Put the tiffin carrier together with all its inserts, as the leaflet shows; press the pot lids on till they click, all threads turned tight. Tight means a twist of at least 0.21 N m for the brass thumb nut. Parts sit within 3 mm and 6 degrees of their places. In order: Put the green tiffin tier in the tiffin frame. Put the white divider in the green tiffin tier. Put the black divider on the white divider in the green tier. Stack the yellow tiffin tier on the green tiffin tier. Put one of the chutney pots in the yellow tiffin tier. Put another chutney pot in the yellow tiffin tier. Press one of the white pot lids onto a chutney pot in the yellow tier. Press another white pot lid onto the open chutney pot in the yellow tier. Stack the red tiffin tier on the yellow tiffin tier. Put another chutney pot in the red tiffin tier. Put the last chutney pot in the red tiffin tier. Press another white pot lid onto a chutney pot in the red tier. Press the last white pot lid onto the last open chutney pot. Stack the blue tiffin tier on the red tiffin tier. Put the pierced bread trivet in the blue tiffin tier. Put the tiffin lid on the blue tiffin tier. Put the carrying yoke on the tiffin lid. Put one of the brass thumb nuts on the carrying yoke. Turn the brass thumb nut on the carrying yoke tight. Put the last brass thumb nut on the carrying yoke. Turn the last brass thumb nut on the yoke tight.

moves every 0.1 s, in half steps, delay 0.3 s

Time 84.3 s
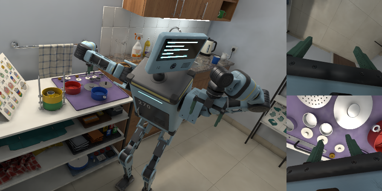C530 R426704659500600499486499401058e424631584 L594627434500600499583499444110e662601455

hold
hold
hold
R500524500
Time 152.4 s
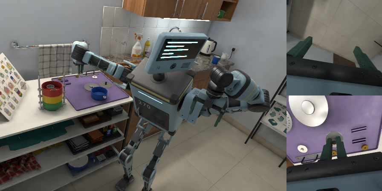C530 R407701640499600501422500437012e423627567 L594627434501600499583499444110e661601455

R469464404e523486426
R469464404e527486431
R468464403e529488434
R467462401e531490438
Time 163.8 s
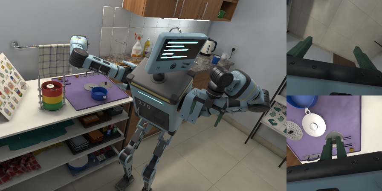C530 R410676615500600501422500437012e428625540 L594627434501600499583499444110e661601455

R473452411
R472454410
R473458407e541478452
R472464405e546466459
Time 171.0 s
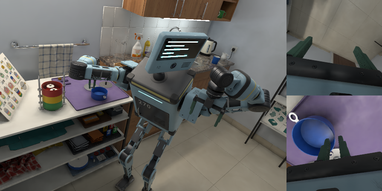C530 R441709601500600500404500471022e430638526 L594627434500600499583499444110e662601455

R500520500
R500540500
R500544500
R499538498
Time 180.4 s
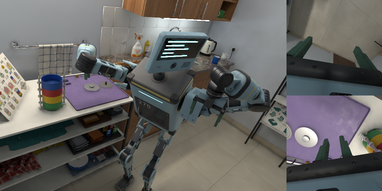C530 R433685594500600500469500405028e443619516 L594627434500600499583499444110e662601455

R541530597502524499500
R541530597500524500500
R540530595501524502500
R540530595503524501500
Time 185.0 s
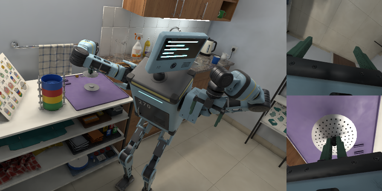C530 R430682615500600500422500438013e429622539 L594627434501600499583499444110e662601455

R445444423
R444444421
R445448423
R444452421
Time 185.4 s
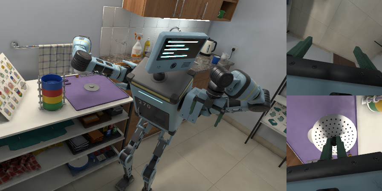C530 R419672601500600501422500438013e434622527 L594627434501600499583499444110e662601455

R440458419e533476473
R439466417e534466480
R438476416e524486481
R436486412e520488486
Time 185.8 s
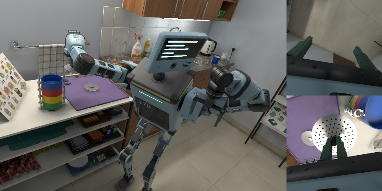C530 R406661584500600501422500438013e441622518 L594627434501600499583499444110e662601455

R435494410e515488491
R438502416e506500494
R454532434
R472558461
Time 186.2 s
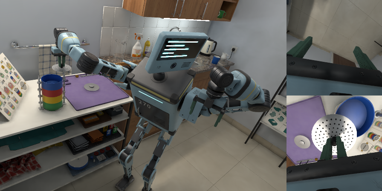C530 R390656563500600501422501438013e447617513 L594627434501600499583499444110e662601455

R485562483
R495550496
R500528500
R501508502
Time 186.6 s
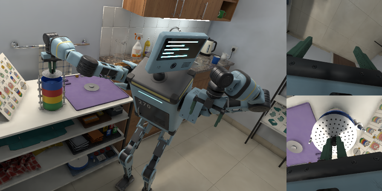C530 R383664553500600500422500437013e447621511 L594627434500600499583499444110e662601455

hold
hold
R500510500
R500524500
R500536500e496512498
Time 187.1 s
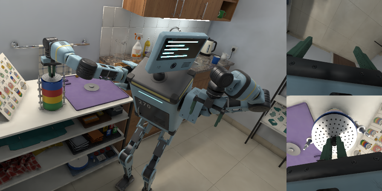C530 R383669553500600500422500438013e446625510 L594627434500600499583499444110e662601455

R498540501e500512496
R500540500
R500536500
R500530500
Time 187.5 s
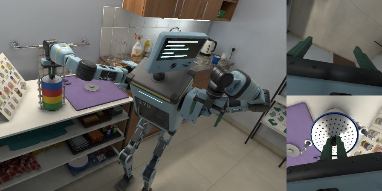C530 R383675553500600500422500437013e446628509 L594627434500600499583499444110e662601455

R500520500
hold
hold
R500500500
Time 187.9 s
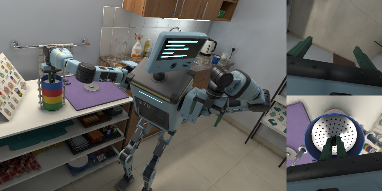C530 R383682553500600500422500437013e445631508 L594627434500600499583499444110e662601455

hold
R500500500499498498511
hold
R500500500500500500500
hold
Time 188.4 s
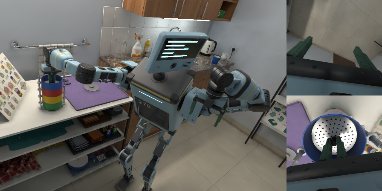C530 R383683553500600500422500437014e445631508 L594627434500600499583499444110e662601455

hold
hold
R500470500
R501438502500500500505
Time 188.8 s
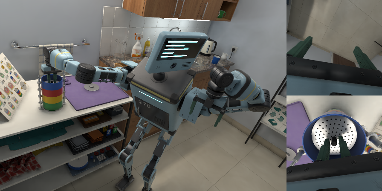C530 R383683553500600500422500437024e445631508 L594627434500600499583499444110e662601455

R508414514
R517410529500500500515e505444520
R533436555
R547470579
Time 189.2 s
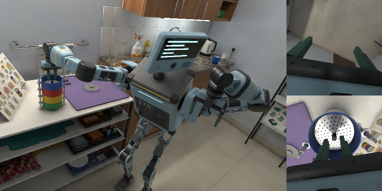C530 R383674553500600500422500437029e446628509 L594627434500600499583499444110e662601455

R554500591
R554520591500500500510e488490519
R552538588e482494525
R550548584
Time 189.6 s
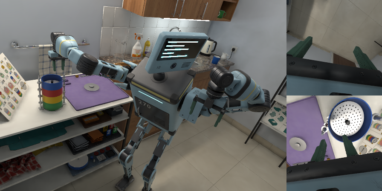C530 R392663567500600500422500437044e446619513 L594627434500600499583499444110e662601455

R549552583
R549554583
R548554581
R549554583e466502553
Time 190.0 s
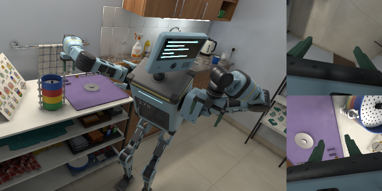C530 R405673588500600499422499437054e440619520 L594627434500600499583499444110e662601455

R549554583
R548554581
R548554581
R549554583
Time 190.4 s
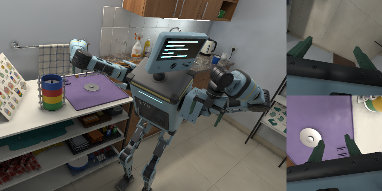C530 R414683604500600499422500437054e435620528 L594627434500600499583499444110e662601455

R549554583
R548554581
R541552573e482514583
R537552562
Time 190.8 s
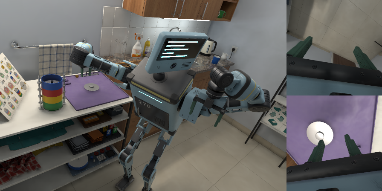C530 R427697624500600499422500437054e426623549 L594627434500600499583499444110e662601455

R522550538
R507542512
R500524500
hold
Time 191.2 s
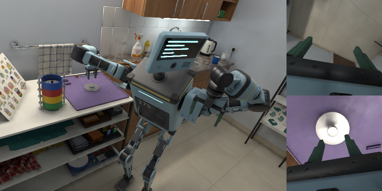C530 R435708636500600499422500437054e423627565 L594627434500600499583499444110e662601455

hold
hold
R499524498
R499548498
R500554500
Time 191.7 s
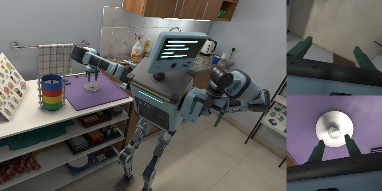C530 R435711636500600500422500437054e423628566 L594627434500600499583499444110e662601455

R500548500
R500538500
R500528500
R500516500
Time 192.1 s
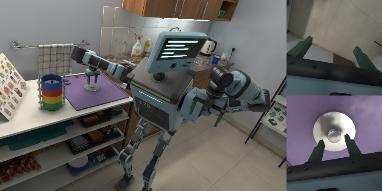C530 R435721636500600500422500437054e422631569 L594627434500600499583499444110e662601455

hold
hold
R500498500500500500460
R500500500500500500460
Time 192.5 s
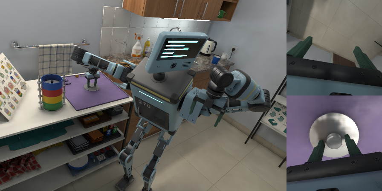C530 R435726636500600500422500437054e422632571 L594627434500600499583499444110e662601455

R500500500500500500460
R500500500500500500460
hold
hold
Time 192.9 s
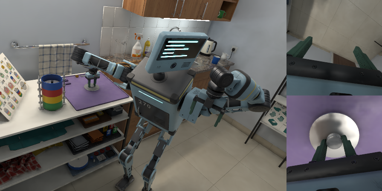C530 R435726636500600500422500437039e422632571 L594627434500600499583499444110e662601455

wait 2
R499470498
R496438493
R487416478e509466453
R480406463
R470408450
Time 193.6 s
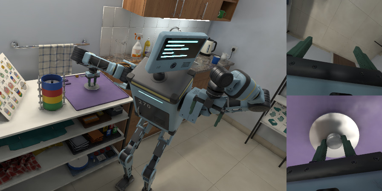C530 R434722636500600500422500437039e422632570 L594627434501600499583499444110e662601455

R465416441
R462420436
R461418435
R462420436
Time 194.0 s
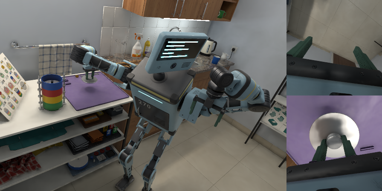C530 R429702627500600500422500437039e424624556 L594627434501600499583499444110e662601455

R462420436
R462420436e535476445
R462422436e534476452
R460424433e534482455
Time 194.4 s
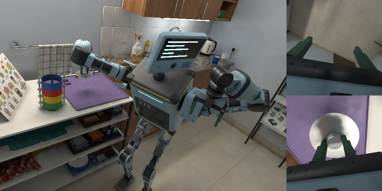C530 R420684613500600500422500437039e430620539 L594627434501600499583499444110e662601455

R457430428e531488458
R454440423e530492461
R451450417e527498463
R448462412e524504465
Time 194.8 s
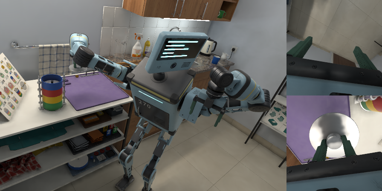C530 R412667599500600500422500437039e437615528 L594627434501600499583499444110e662601455

R446474409e521506469
R445486407
R444494405
R444500405
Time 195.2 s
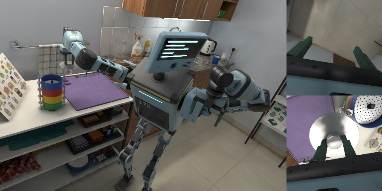C530 R400657580500600500422500437039e443615519 L594627434500600499583499444110e662601455

R447506410e505514485
R460534436e504518486
R475560461e501532483
R488566484
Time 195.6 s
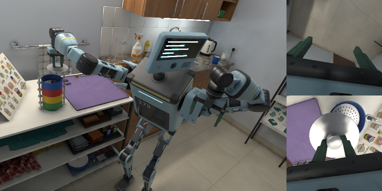C530 R387657558501600500422501437039e446620513 L594627434500600499583499444110e662601455

R498550497
R501526502
hold
hold
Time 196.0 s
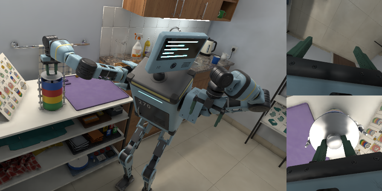C530 R383669553500600500422500437039e446626510 L594627434501600499583499444110e662601455

R500506500
R498514501
R498516501
R500512500
R502506499
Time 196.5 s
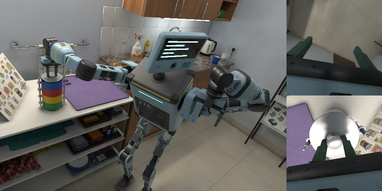C530 R383670553500600500422500437039e446627509 L594627434500600499583499444110e662601455

hold
R500500500
hold
R500500500500500500511
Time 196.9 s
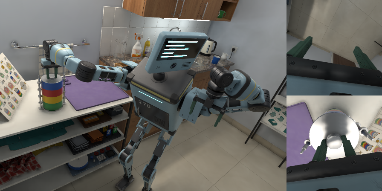C530 R383673553500600500422500437039e445629509 L594627434500600499583499444110e662601455

hold
hold
hold
hold
hold
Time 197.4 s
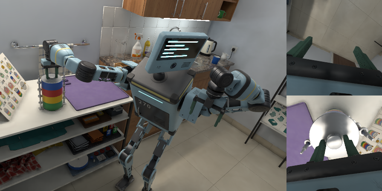C530 R383673553500600500422500437050e445629509 L594627434500600499583499444110e662601455

R501472506500502500500
R504446519500506500488
R511448549500516500500
R518464578500524500500e481470535
R522486596500530500500
R523504602500532500488
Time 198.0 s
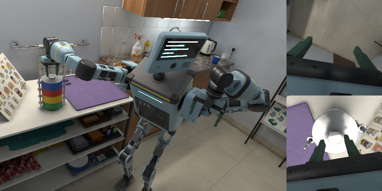C530 R384667554500600500421500439049e445626511 L594627434500600499583499444110e662601455

R522518601500532500500
R521526599500532500500
R522532601500532500500e465506551
R523534598500532500500e467504554
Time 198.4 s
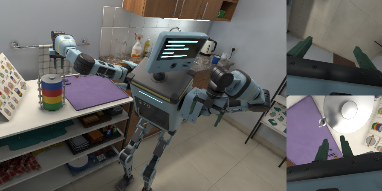C530 R388663574500600500410500457026e440622519 L594627434500600499583499444110e662601455

R522534596500532500500
R520534597502532499500
R521534599502532499500
R523534598500530500500
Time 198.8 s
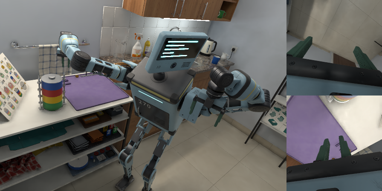C530 R394670596500600499402499480026e432624530 L594627434500600499583499444110e662601455

R523534598501532502500e477512574
R523534598501532502500e480514579
R522534596500532500500e483518582
R521534599500532500500e488518586
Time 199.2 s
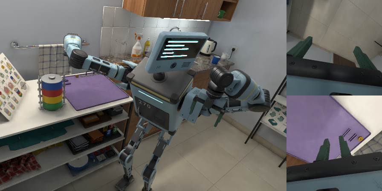C530 R400678620500600499400500507026e424628550 L594627434500600499583499444110e662601455

R521534599502532499500e494518587
R523534598502532499500
R522534596501532502500
R521536599501532502500
